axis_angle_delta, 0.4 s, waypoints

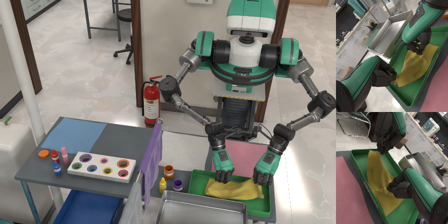R 615 -30 57, 0 2 -100, 87 50 1, 0, tips 14 48 123, 22 47 125, 6 53 127, -13 47 122, -28 49 110. L 635 101 96, 1 0 -100, -86 50 -1, 0, tips 15 -46 124, 23 -57 127, 2 -48 124, -13 -47 121, -28 -49 110. Base. Camera 1622 -86 1115, -79 -15 -59, -19 98 1

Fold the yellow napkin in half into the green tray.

right position: -0.6 1.6 -3.3; rotation: 0.64 -0.62 -0.45 0.1; thumb: 0.8 3.8 -2.5; index: -0.5 -2.4 -1.3; middle: -0.1 -1.7 -1.0; ring: 0.0 0.0 0.0; little: 0.0 0.0 0.0
left position: 0.1 0.0 -0.6; thumb: 0.7 -4.0 -2.7; index: -0.4 3.0 -1.5; middle: 0.3 0.9 -0.5; ring: 0.0 0.0 0.0; little: 0.0 0.0 0.0
base: 0.0 0.0 0.0
